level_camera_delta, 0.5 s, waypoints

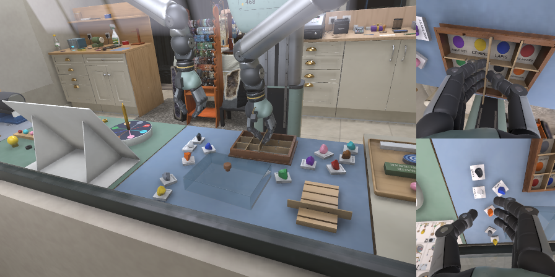R -94 347 916, -1 100 -1, 91 0 -41, 30, tips 0 -24 145, 23 23 147, 0 23 147, -23 23 147. L 158 450 865, 16 99 1, -91 14 39, 0, tips 0 9 144, 23 -5 147, 0 -6 146, -23 -6 147. Base. Camera 1310, -4 45 89, 100 9 0

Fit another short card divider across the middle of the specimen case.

R500500500500500500501t500500500i500500500m500500500r500500500 L497503500503501498500t500487494i500509497m500507497r500510495 B500500500
